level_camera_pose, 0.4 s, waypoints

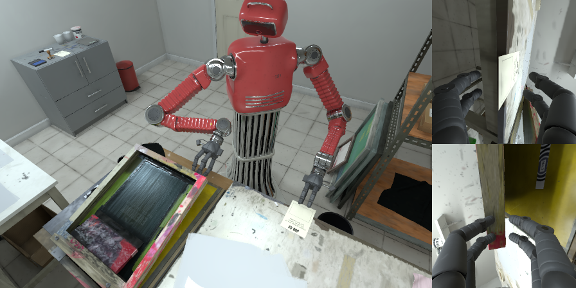R -111 810 690, -49 43 -76, 23 90 36, 23, tips 18 -23 146, 18 17 146, -18 16 147, -18 -23 147. L 348 939 589, -50 40 -77, -22 -92 -33, 84, tips 18 51 146, 18 -49 147, -18 -49 147, -18 44 146. Camera 946, -3 68 73, 100 5 0
R472702422451543424523590536023t500500500i500500500m500500500r500500500 L587735397450540423478408467084t500500500i500500500m500500500r500500500

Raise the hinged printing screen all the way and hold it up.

R466684413447517417509599514000t500519496i500481492m500480492r500526492 L586735397450538422480407468071t500493500i500508500m500508500r500492500
